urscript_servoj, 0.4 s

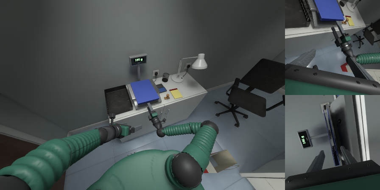R joints 74 102 42 126 130 70 29, 549 -252 923, 100 -2 -5, -5 0 -100, 54. L joints -20 6 1 146 101 29 76, 366 -53 1051, 29 -62 -73, -58 -72 38, 110. Torso joints 695. Base. Head -20 50. Camera 105 -28 1678, 60 -22 -77, -34 -94 0
servoj([1.2927, 1.7741, 0.7301, 2.1947, 2.2743, 1.2243, 0.5029]) # right
rq_move(130) # right
servoj([-0.3418, 0.1060, 0.0254, 2.5468, 1.7638, 0.4975, 1.3290]) # left
rq_move(0) # left
set_torso([0.695])
set_base([0.000, 0.000, 0.0000])
set_head([-0.3495, 0.8729])

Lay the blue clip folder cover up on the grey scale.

servoj([1.3782, 1.6111, 0.6920, 2.3697, 2.3106, 1.1305, 0.5149]) # right
rq_move(116) # right
servoj([-0.3415, 0.1071, 0.0251, 2.5451, 1.7627, 0.4970, 1.3302]) # left
set_base([0.000, 0.000, 0.0001])
set_head([-0.3481, 0.8727])
